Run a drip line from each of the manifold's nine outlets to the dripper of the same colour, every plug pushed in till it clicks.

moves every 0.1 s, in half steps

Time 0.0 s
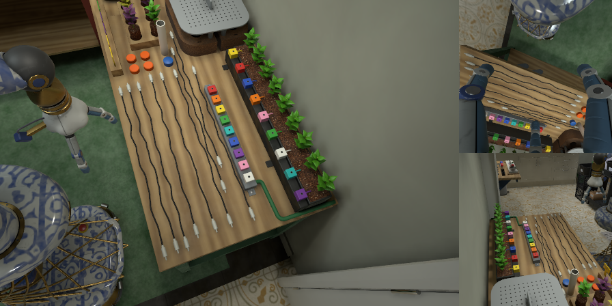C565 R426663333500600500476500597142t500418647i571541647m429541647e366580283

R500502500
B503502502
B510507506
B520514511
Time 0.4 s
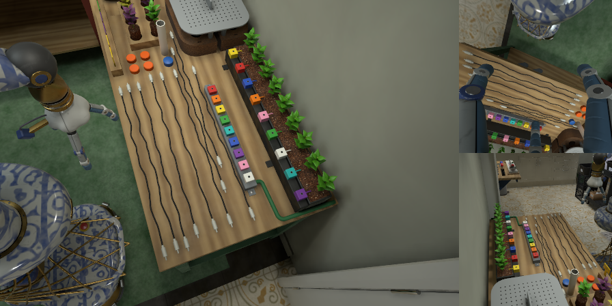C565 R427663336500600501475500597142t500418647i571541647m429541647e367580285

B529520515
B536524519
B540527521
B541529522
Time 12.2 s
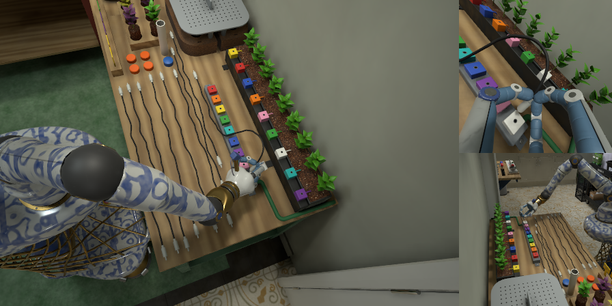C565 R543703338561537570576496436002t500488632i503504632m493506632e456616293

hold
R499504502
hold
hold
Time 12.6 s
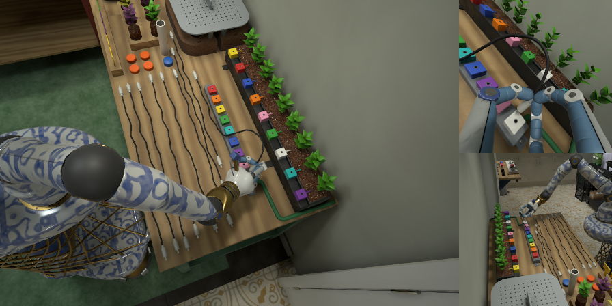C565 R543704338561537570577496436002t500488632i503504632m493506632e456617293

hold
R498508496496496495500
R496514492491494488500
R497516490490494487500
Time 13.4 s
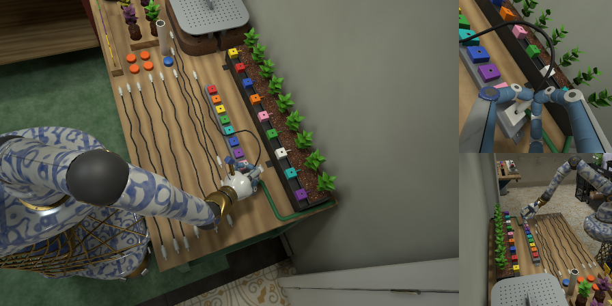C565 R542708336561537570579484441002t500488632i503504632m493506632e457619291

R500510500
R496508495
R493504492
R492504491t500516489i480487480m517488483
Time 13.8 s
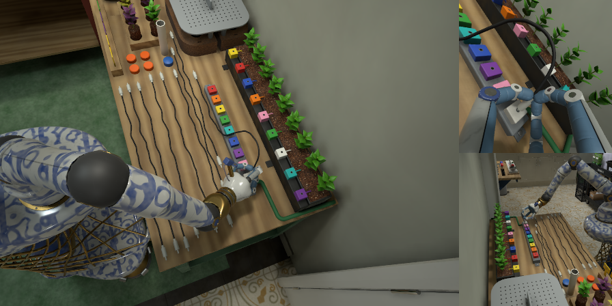C565 R541708335561537570579483441002t500488632i503504632m493506632e457620291

R493506490t500518487i478485477m519487480
R491506488t500519485i477484473m521486477
R490506490t500520484i476484471m522485475
hold
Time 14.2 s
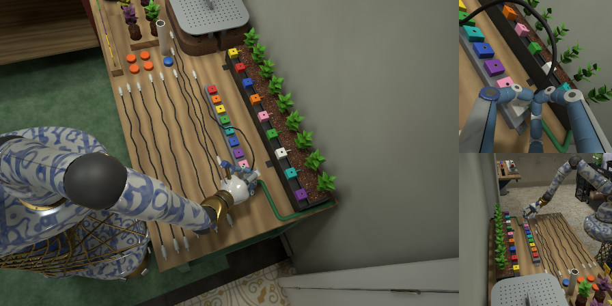C565 R540708333561537570579483440001t500488632i503504632m493506632e456619290

Ri476484472
hold
R498506499
hold
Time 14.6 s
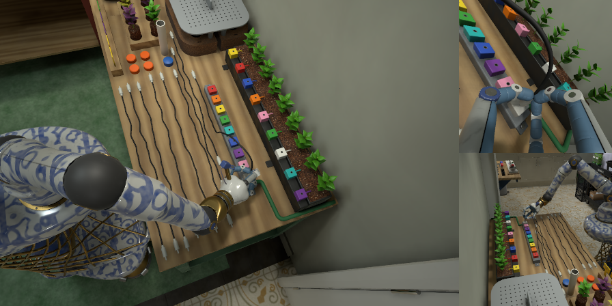C565 R540708333561537570579483440001t500488632i503504632m493506632e456619290

hold
R500510500
R500516500
R500520500
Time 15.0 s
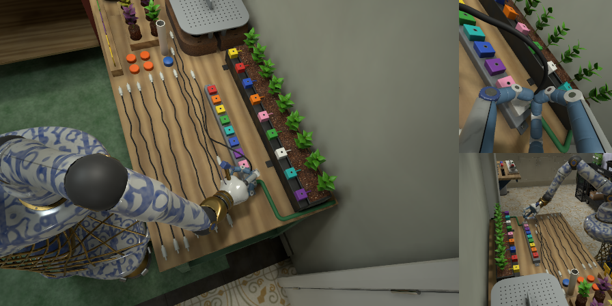C565 R540709333561537570579483440001t500488632i503504632m493506632e457620290

R500524500
R500522500
R498524499
R498526499
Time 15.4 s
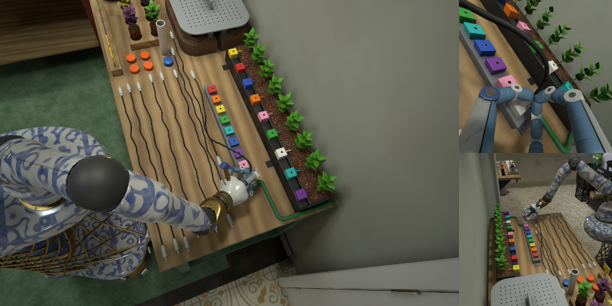C565 R540710333561536570579483441001t500488632i503504632m494506632e458621289

hold
R501518498
R501508498
R501506498
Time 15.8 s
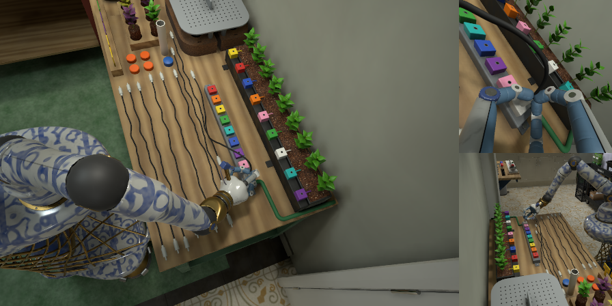C565 R540710333561537570579483441001t500488632i503504632m493506632e457620290

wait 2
R500504500t500519485i477484473m521486476
R500502500t500512491i486490484m513491486
R498498499t500499498i504500496m498499497
R495494494t500491501i515506500m489504501
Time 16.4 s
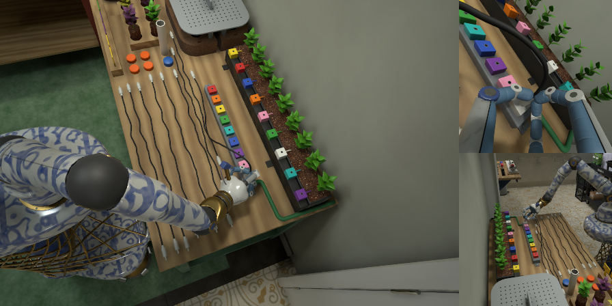C565 R539710333561537570579484440004t500487631i504505631m492506630e457620290

R488484486t500490502i517507501
R479476477t500492501i516507502m491505502
R469470467t500498500i506503501
R460464460500498500500i501501500
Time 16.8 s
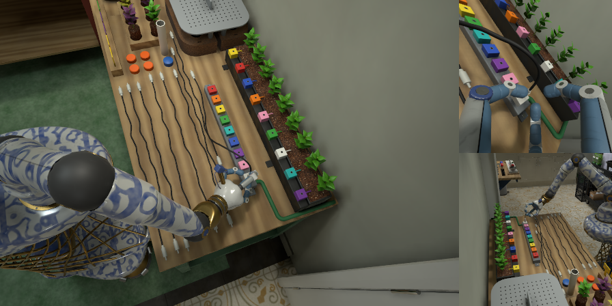C565 R534703327561537570579483440028t500478633i520511632m482510632e453615288

R448458466494484498500
R441458486488470496500i498500500
R445468521482456491500
R451482553477446488500
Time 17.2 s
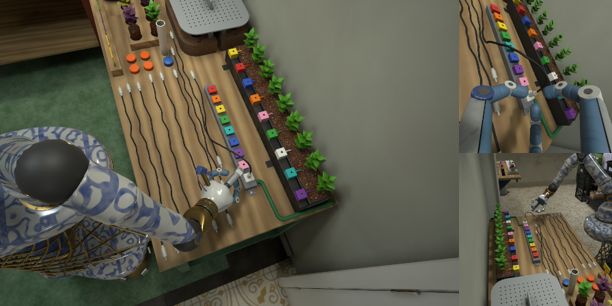C565 R522695327545543579589474463027t500479633i518511632m482511632e445606289

R462494574476440485500
R469498582477440481500
R473500584478442476500
R474500585479444475500
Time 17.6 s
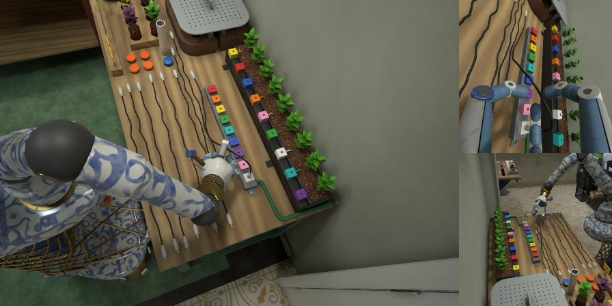C565 R514695345517552584590456509026t500479633i518511632m482511632e447605297

R475502584480444473500
R473502584481442471500
R473500584481442469500
R473500584482444467500
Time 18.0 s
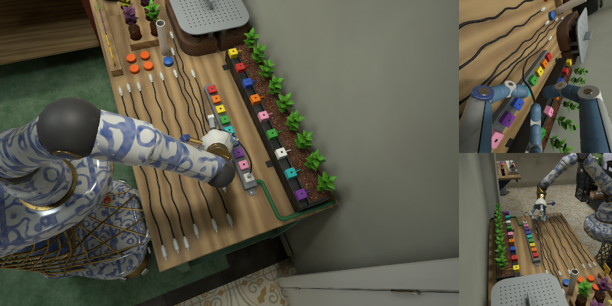C565 R507695363495563578564443551026t500479633i518511632m482511632e449604306

R473500584483444465500
R473500584483442465500
R474502585483440465500
R476504587485440464500
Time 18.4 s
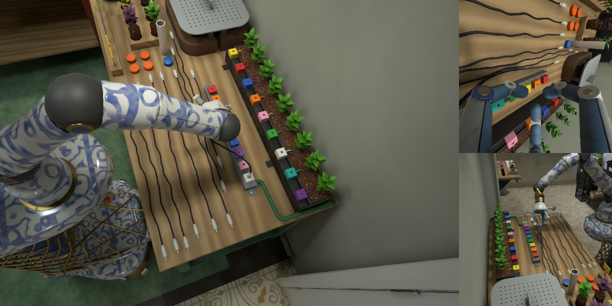C565 R501695382481575563519439577026t500479633i518511632m482511632e449604318

R476504587486438465500
R476504587486438465500
R477506588486436465500
R479508589486436465500
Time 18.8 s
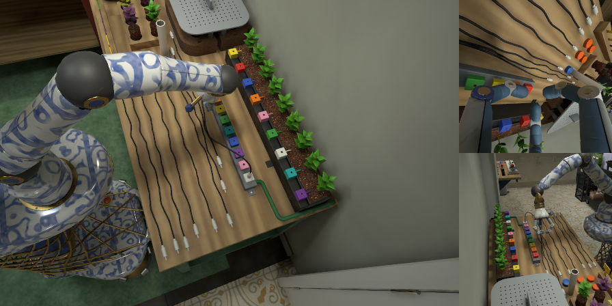C565 R495696400477586545464450579026t500479633i518511632m482511632e449606331

R481510590486434465500
R479510589485434466500
R480510587487432468500e487526582
R480512587488432469500
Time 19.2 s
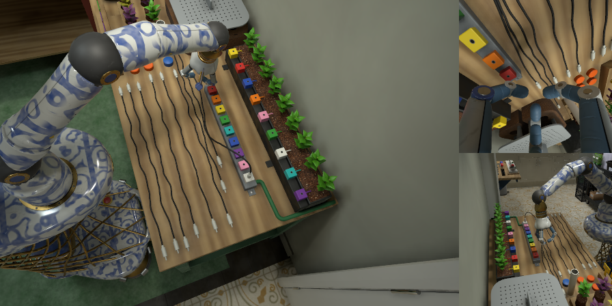C565 R491698419482595524419471552026t500479633i518511632m482511632e448611348

R480520587487430470500
R482532581486430472500
R484552568486428475500
R486568552488430479500
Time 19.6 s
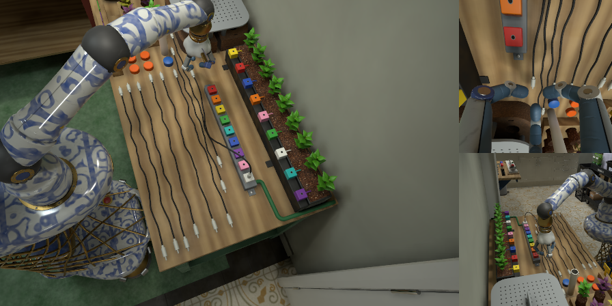C565 R487707435493600507400492503026t500479633i518511632m482511632e446623365

R491574533490438483500
R494572515492448487500
R498556506496462492500
R500540500498476496500
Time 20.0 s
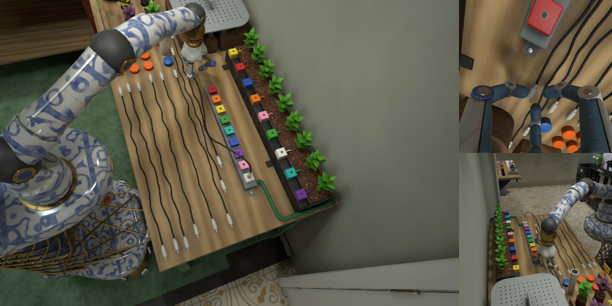C565 R487720438500600500405500468026t500479633i518511632m482511632e445633372

R498522499498488499500
R498508499500496500500
hold
hold
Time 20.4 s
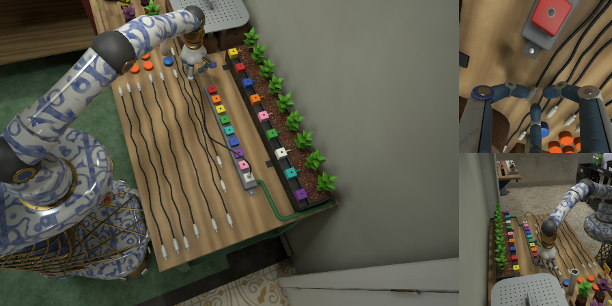C565 R486722438500600500406500465026t500479633i518511632m482511632e445634373

hold
R497514500
R494526501500502500500
R493532500
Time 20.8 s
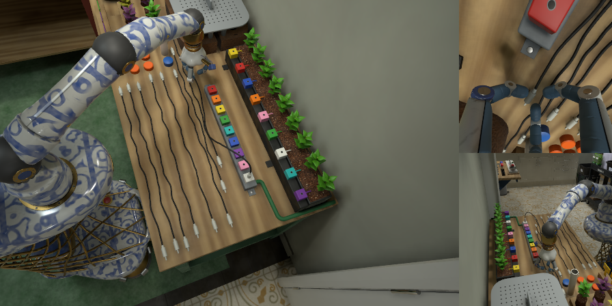C565 R486725438500600500406500466026t500479633i518511632m482511632e445635373

R494530498
R497524498
R502518501
R512512504
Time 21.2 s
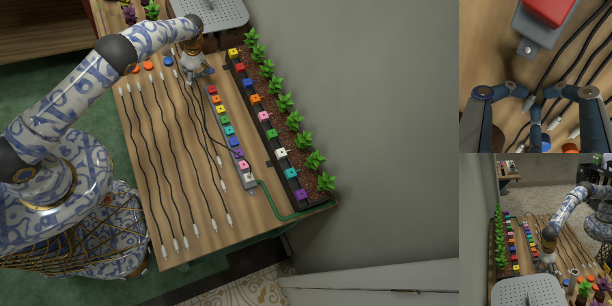C565 R486730438500600500406500466026t500479633i518511632m482511632e446637374

R518508506
R510508503
R498508499
hold
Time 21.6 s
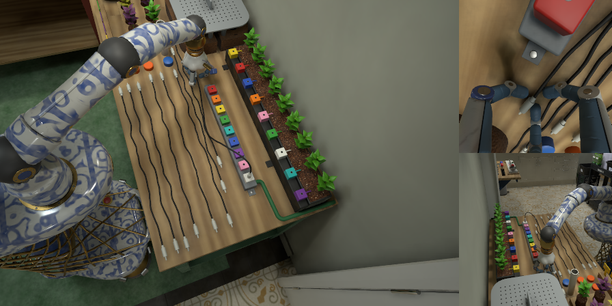C565 R487730438500600500406500466026t500479632i518511632m482511632e447640374

Rm500500501
Ri501500501
hold
Rm500500501
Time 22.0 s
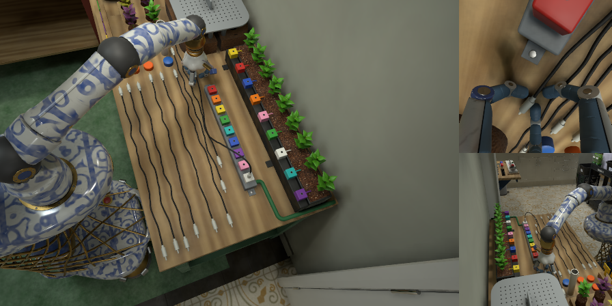C565 R487730438500600500406500466026t500479632i518510632m482510632e446640374

Rt500500501i501500501
Rt500504501i496498501m504498501
hold
Rt500505500i496497500m504498500
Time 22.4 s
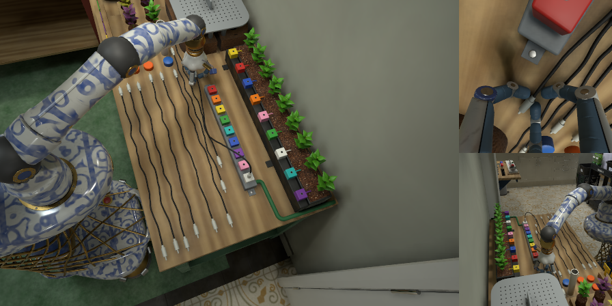C565 R487730438500600500406500466019t500483633i515509633m485509633e446640374

Rt500504500i496497500m504497500
Rt500504500i496497500m504497500
Rt500501500i496498500m500500501
Rt500498500i496498500m499500500
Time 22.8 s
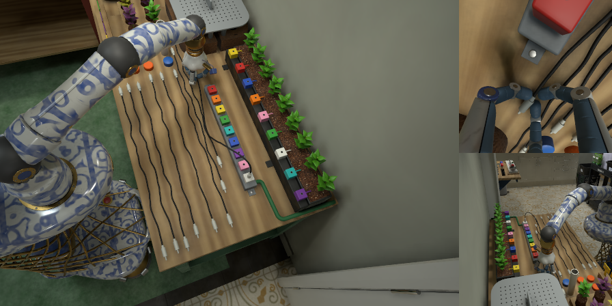C565 R487730438500600500406500466012t500485633i511506633m487508633e446640374

Ri495498500
Ri496498500
Ri496498500
Ri496498500
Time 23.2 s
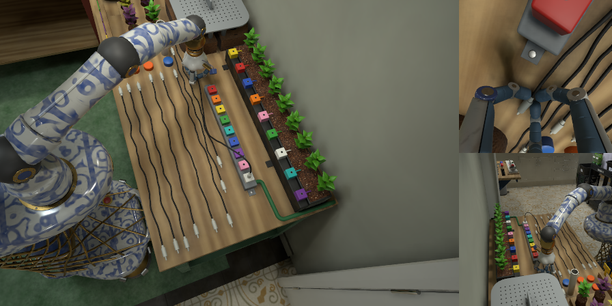C565 R487730438500600500406500466011t500484632i507504632m486508632e446640374

Ri496498500
Ri496498500
Ri496497500
Ri496497500
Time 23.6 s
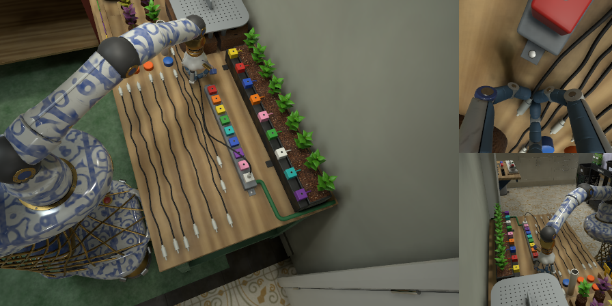C565 R487730438500600500406500466008t500483632i503502632m486507632e446640374

Rt500504498i496497496m505497497
Rt500512493i487492487m515492489
Rt500519487i480488476m523487480
R499500502t500520486i478487474m522488479
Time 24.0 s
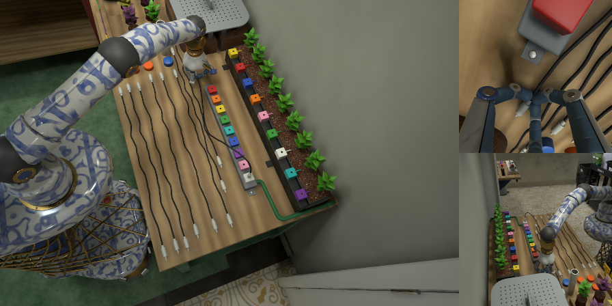C565 R487731438500600500406500466001t500487631i502502630m491505630e447640374

R497490500t500518488i479487477m519489482
R500474500t500514491i482489483m516491487
R501456498t500509495i486492489m512494492
R500436500497502490500t500508495i488493491m509495493
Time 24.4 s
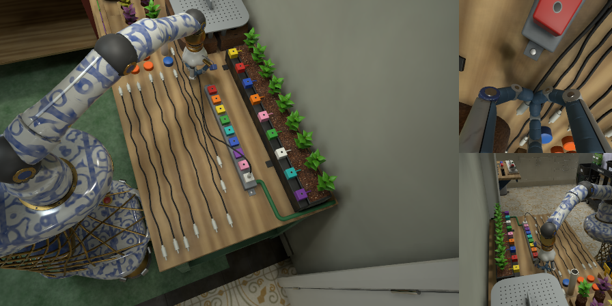C565 R487723438501600500406501466000t500488632i502501631m492504631e446637374

R497420500492504477500i487493491m510495493
R494402501488506466500t500512492i484491487m512493490
R497388500484506458500t500514490i482490483m515492487
R506384492481504456500t500516488i480489480m518491484
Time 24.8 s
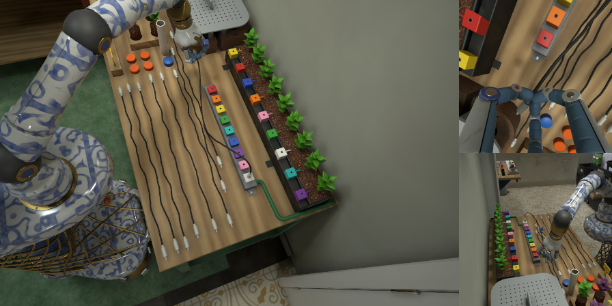C565 R487700438527596490408523469000t500488632i502501631m492504631e435622375

R519388477481502456500t500517486i478487477m520490481
R538406456480502460500t500519485i476486474m521488479
R557430433480500463500t500520484i475486472m522488477
R572452419478498466500
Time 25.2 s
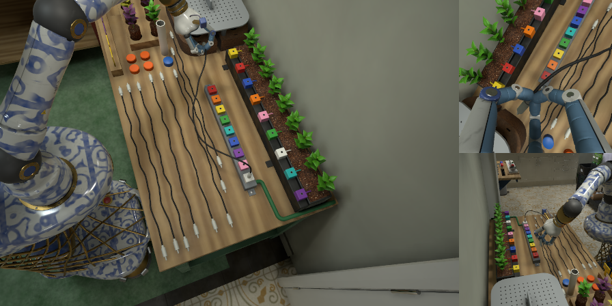C565 R498681426553582478418544464000t500489632i502501631m492504631e425612373

R578466411477498471500
R579476409477496473500m523488477e492480484
R579478409478494476500t500519484i475486472
R578476411475494479500
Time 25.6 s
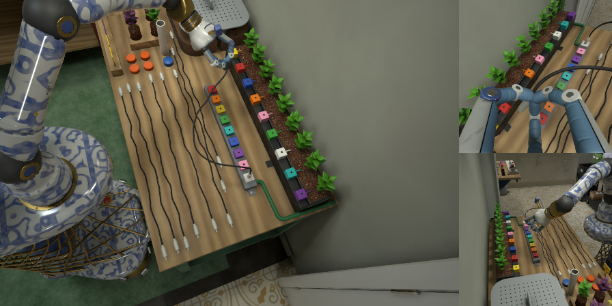C565 R513675409567568469427551455000t500489632i502500631m492503631e424608369

R582476409476492482500
R582478409476490485500
R579478409476490489500
R579476409476490492500
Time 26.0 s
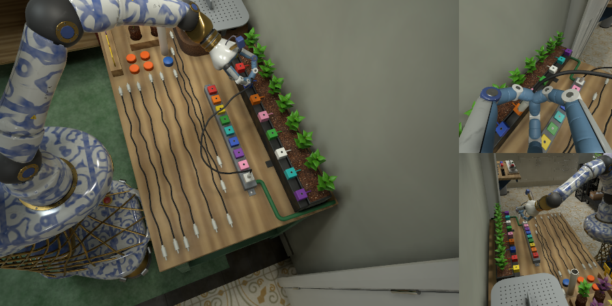C565 R534669387576552462437549440000t500489632i502500631m492503631e428606364

R579476409478490493500
R578476408478488496500
R579476409476486499500
R581478408476484502500
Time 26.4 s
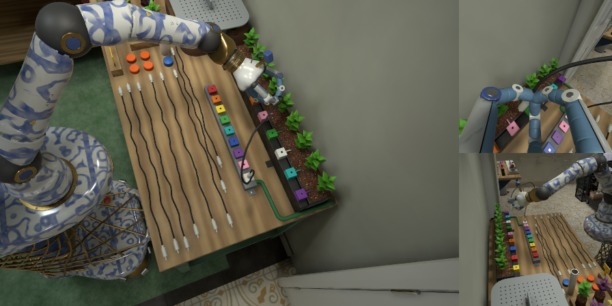C565 R552662367581544461443538427000t500489632i502500631m492503631e434605358

R581484408478484503500
R575512416478482503500
R566554432476480505500
R546592454476480505500
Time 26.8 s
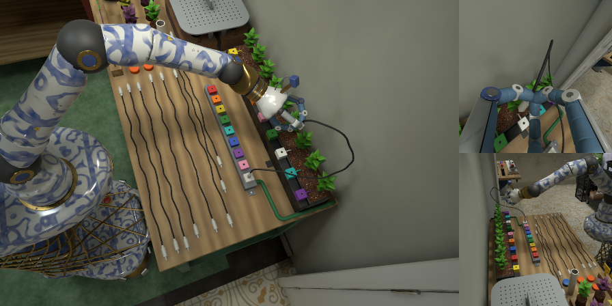C565 R566666352584541463452524416000t500489632i502500631m492503631e443609353

R524616478476478505500
R509614494476476505500
R502596497477474508500
R500570497478474506500
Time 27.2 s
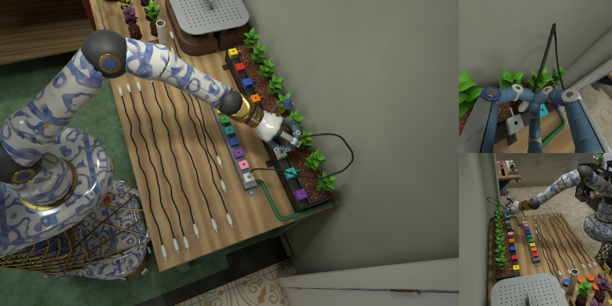C565 R570689349588538472469504405000t500489632i502500631m492503631e448620359

R500548497482478504500t500518485i476487475m521489479
R500530500489486502500t500515489i480489481m518491484
R500512500494494501500t500511492i484491486m514494489
R500504500t500510493i486492489m511495491
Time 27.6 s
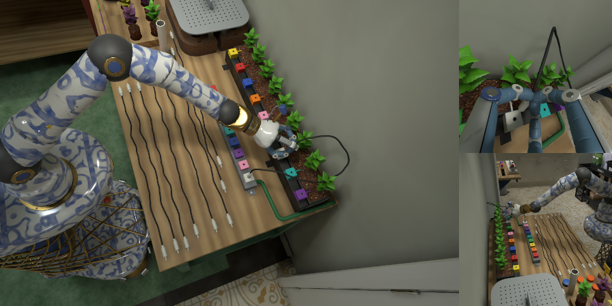C565 R570694349590537477477496403000t500489633i502500632m492503631e450623359

hold
hold
hold
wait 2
R493504500503500500500
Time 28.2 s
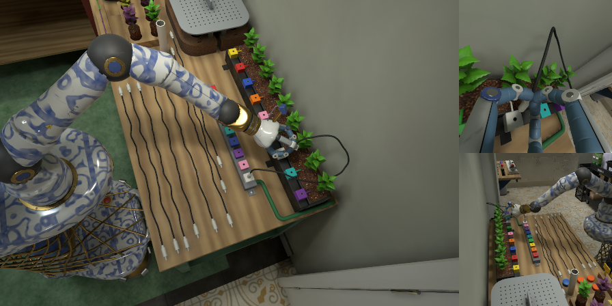C565 R570694349590537477477496403000t500489633i502500632m492504632e450623359

R487506500506500499500
R486506502506502499500
R487506500506502499500
R492508501
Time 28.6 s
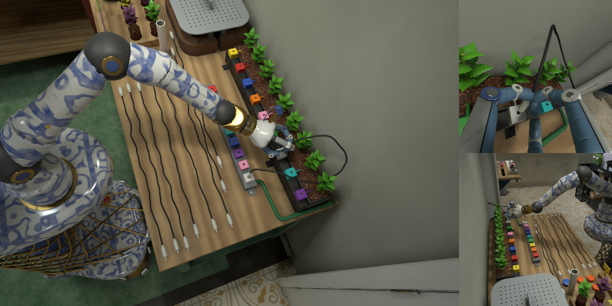C565 R568695349590538478476500403000t500489633i502500632m492504632e449621359

R498510499
R500514500
R499512502
R494508501
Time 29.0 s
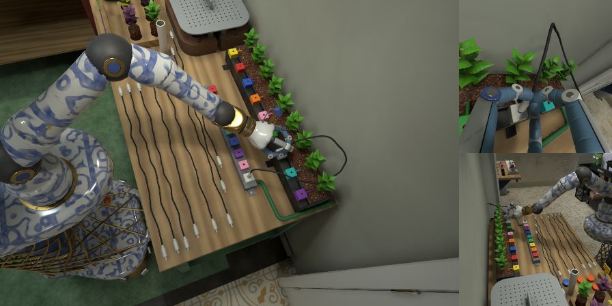C565 R567697349590538478476500403000t500489633i502500632m492504632e450622359

R492506501t500511492i484492487m513494490
R492506501t500513490i482490484m515492487
R492506501t500515488i480489480m518491484
R492508501t500517486i478488477m520490481
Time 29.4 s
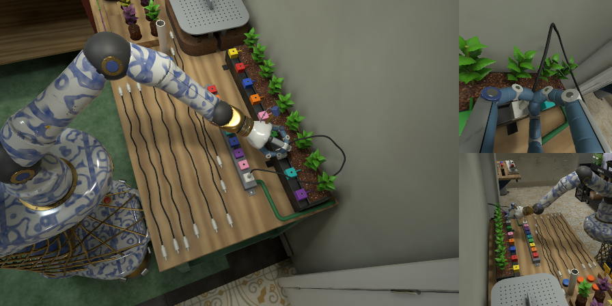C565 R566697350590538478476501403000t500489633i502500632m492503631e449621359

R492508501t500519484i476487474m522489478
R494508501t500520483i475486471m523488476
hold
R498508499
